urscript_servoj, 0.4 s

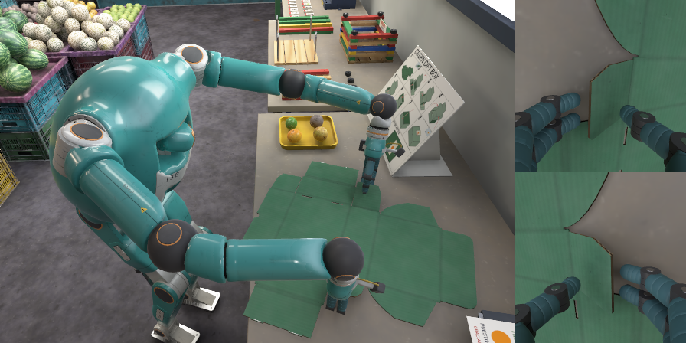R joints 93 46 -57 50 -82 81 -71, 661 -184 39, 0 39 -92, 1 -92 -39, 39, tips 0 -29 145, 12 28 146, -12 27 147. L joints 88 45 -45 52 -92 86 -68, 657 188 40, 0 -39 -92, 1 -92 39, 39, tips 0 29 146, 12 -28 147, -12 -28 147. Torso joints 404. Base. Camera 697 -707 790, -31 71 -63, 93 37 -4
servoj([1.6167, 0.8114, -0.9932, 0.8720, -1.4311, 1.4177, -1.2384]) # right
rq_move(176) # right
set_thumb([0.000, -0.029, 0.145]) # right
set_index([0.012, 0.028, 0.146]) # right
set_middle([-0.012, 0.027, 0.147]) # right
servoj([1.5376, 0.7816, -0.7815, 0.9083, -1.6021, 1.5065, -1.1952]) # left
rq_move(175) # left
set_thumb([0.000, 0.029, 0.146]) # left
set_index([0.012, -0.028, 0.147]) # left
set_middle([-0.012, -0.028, 0.147]) # left
set_torso([0.404])
set_base([0.000, 0.000, 0.0000])

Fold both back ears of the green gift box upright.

servoj([1.6736, 0.7708, -1.0034, 0.9177, -1.4444, 1.4282, -1.1270]) # right
rq_move(177) # right
set_middle([-0.012, 0.027, 0.146]) # right
servoj([1.5968, 0.7344, -0.7980, 0.9416, -1.6118, 1.5214, -1.0909]) # left
set_thumb([0.000, 0.029, 0.145]) # left
